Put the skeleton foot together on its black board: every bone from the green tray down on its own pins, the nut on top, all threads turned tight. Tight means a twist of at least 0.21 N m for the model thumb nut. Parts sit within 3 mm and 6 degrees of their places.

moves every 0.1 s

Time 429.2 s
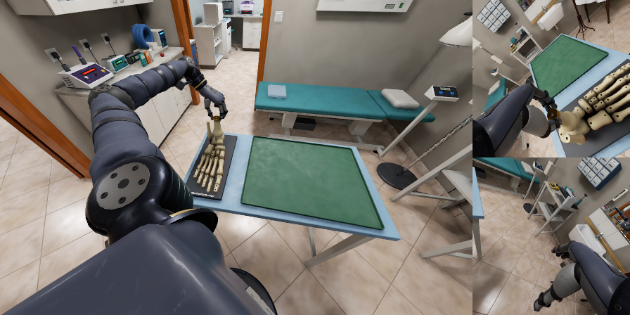C548 R642577187500600500587500550096t515488623i521606624m504606625r487607622l472604602e565518119 L476602402501600500403501524019t519470624i523437625m506436625r489457556l478458551e419553342 E551548

L501499501501508501500
L501499502501515501500
L501499502500517500500
L501499502500516500500
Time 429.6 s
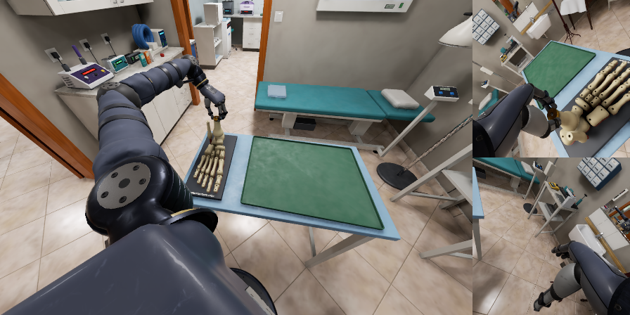C548 R642577187500600500587500550096t515488623i521606624m504606625r487607622l472604602e565518119 L476602402500600500409500542019t519470624i523436625m507435625r489457556l478458551e422553345 E551548

R500500501 L501499502500511500500
hold
L501499501
R500500500 L502499501
Lt494475491i499512496m500511496
Lt496492498i500504499m500504499
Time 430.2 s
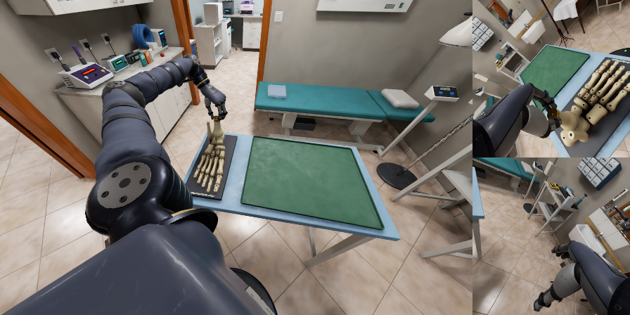C548 R642577187500600500587500550096t515488623i521606624m504606625r487607622l472604602e565518119 L476602402500600500412500547019t520470624i523436625m506436625r489457556l478458551e425552346 E551548

Lt500501500i500499500m500499500
Lt498502500i500498500m500497500
L500499500t497503500i499497500m500496500
Lt497503500i500496500m500495500
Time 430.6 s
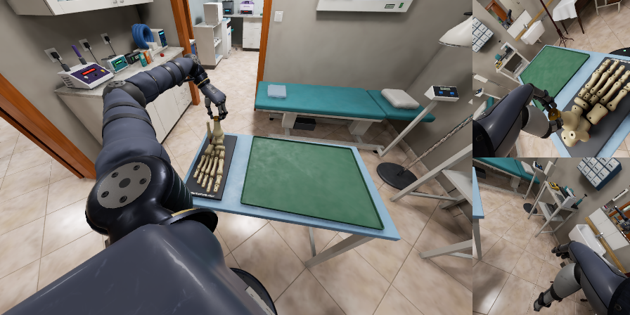C548 R642577187500600500587500550096t515488623i521606624m504606625r487607622l472604602e565518119 L476601403500600500412500548024t522473625i523434626m506434625r489457556l478458551e425552346 E551548

R500500501 Lt495509500i500491500m500492500r500502503l500502503
Lt494510499i500493500m500494500r501503504l501503505
Lt495507500i500496500r500502506l501502506
L499500500t498501500
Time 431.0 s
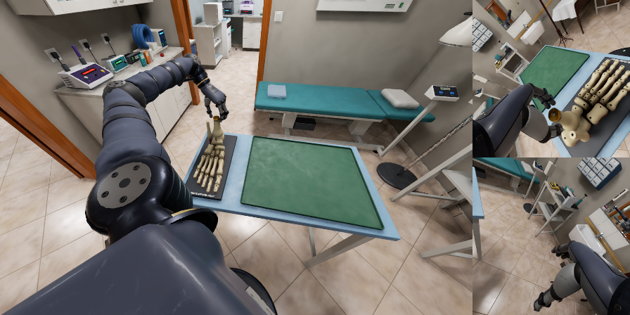C548 R642577187500600500587500550096t515488623i521606624m504606625r487607622l472604602e565518118 L476601403500600500412500548042t515482624i523426626m506426625r490460560l478461555e425552346 E551548

Lr500500503l500500504
Lr500500502l501501502
L500499500r500500502l500500502
L500495500r500500502
